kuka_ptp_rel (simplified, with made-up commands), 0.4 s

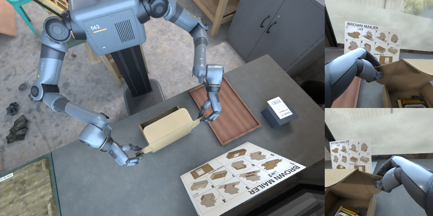R joints 37 47 -43 102 53 -37 65, 654 -52 991, 1 71 -70, 100 3 4, 5, tips 17 35 123, 24 58 125, 6 55 125, -13 54 122. L joints -1 51 -7 118 48 -45 62, 590 272 985, 27 -66 -70, -94 -34 -4, 1, tips 16 -38 124, 24 -55 125, 6 -55 125, -13 -56 121. Torso joints 691. Base. Camera 770 68 1690, -38 5 -92, 30 95 -7

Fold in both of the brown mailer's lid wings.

R: PTP_REL {A1 -5.74, A2 -3.65, A3 2.65, A4 4.32, A5 -18.44, A6 -4.94, A7 15.56}
R: GRIP(0.0)
R: SET_thumb({thumb_x 0.4, thumb_y 4.3, thumb_z -1.2})
R: SET_index({index_x -0.2, index_y -3.2, index_z 0.1})
R: SET_middle({middle_x 0.0, middle_y -1.5, middle_z 0.1})
R: SET_ring({ring_x -0.6, ring_y 0.9, ring_z -0.6})
L: PTP_REL {A1 -2.65, A2 -6.87, A3 -0.36, A4 3.80, A5 -16.82, A6 -4.63, A7 11.84}
L: GRIP(0.0)
L: SET_thumb({thumb_x 3.5, thumb_y -23.1, thumb_z -11.3})
L: SET_index({index_x -0.6, index_y 11.8, index_z -6.1})
L: SET_middle({middle_x 0.0, middle_y 5.1, middle_z -4.1})
L: SET_ring({ring_x -0.2, ring_y 2.0, ring_z -1.5})
